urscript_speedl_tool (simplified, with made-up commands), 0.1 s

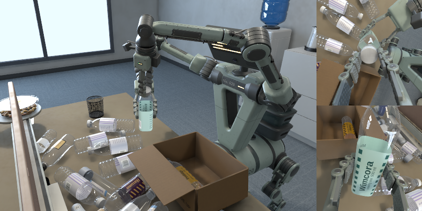R -49 466 913, 8 50 -86, -100 0 -9, 57. L -44 335 863, -3 94 34, 40 -31 87, 39. Camera 1388, 0 43 91, 100 0 0

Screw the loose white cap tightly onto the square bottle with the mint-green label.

right: speedl(in_tool([0.000, 0.000, 0.000, 0.00, 0.00, 0.00]), a=5)
right: rq_move(142)
left: speedl(in_tool([-0.002, -0.003, 0.004, 0.01, 0.01, 0.98]), a=5)
left: rq_move(195)
